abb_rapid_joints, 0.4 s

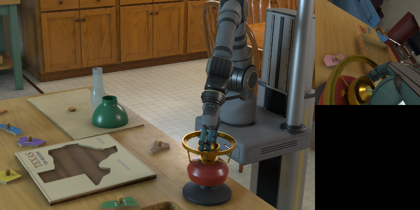R joints -20 12 25 107 -17 27 17, 407 327 145, -1 -2 -100, 78 63 -2, 64, tips 12 1 105, 18 78 105, 4 78 105. Torso joints 482. Base. Camera 1151 1360 720, -46 -82 -34, -87 49 1
MoveAbsJ [-20.1,12.1,24.8,107.3,-17.4,26.5,16.9], vmax, fine, tool0;
g_MoveTo 64.5;
Set_thumb [12.2,0.6,104.5];
Set_index [17.6,77.6,105.1];
Set_middle [3.5,77.7,105.1];
Set_torso [481.8];
Set_base [0.0,0.0,0.0];

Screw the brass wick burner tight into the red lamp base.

MoveAbsJ [8.2,29.7,51.7,93.6,8.3,43.9,-58.0], vmax, fine, tool0;
g_MoveTo 64.7;
Set_thumb [12.2,0.4,104.5];
Set_index [17.6,77.5,105.1];
Set_middle [3.8,78.0,105.1];
Set_base [0.0,0.1,0.0];
